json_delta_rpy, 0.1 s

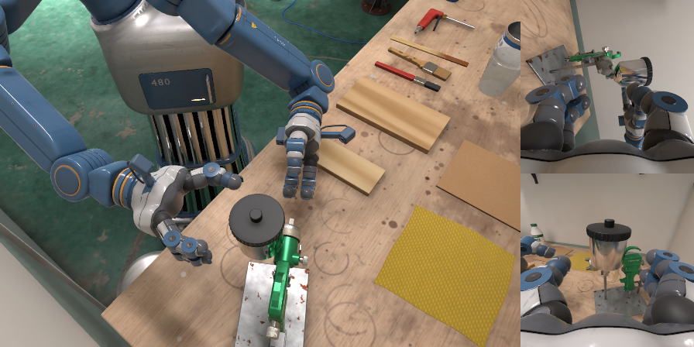R 684 89 215, 46 89 5, 89 -45 -5, 91, tips 0 -57 116, 15 56 118, -15 56 118. L 605 226 164, 96 -29 -3, -1 -15 99, 46, tips 0 35 116, 15 -34 117, -15 -34 117. Camera 946 128 687, -56 6 -83, 12 99 -1

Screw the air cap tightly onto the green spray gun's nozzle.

{"right": {"position": {"x": -3.5, "y": -6.9, "z": 0.0}, "grip": 0.81}}
